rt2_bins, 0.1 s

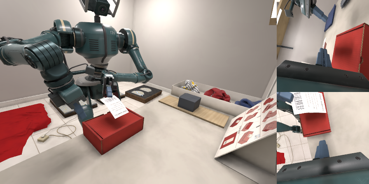R 559 -258 979, -7 34 -94, 98 19 0, 0. L 458 -112 978, 93 -31 -18, -20 -4 -98, 0. Base. Camera 965 -338 1223, -74 57 -37, 58 81 7

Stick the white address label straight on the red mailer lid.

0 128 128 128 128 128 128 255 128 128 128 128 128 128 255 128 128 125
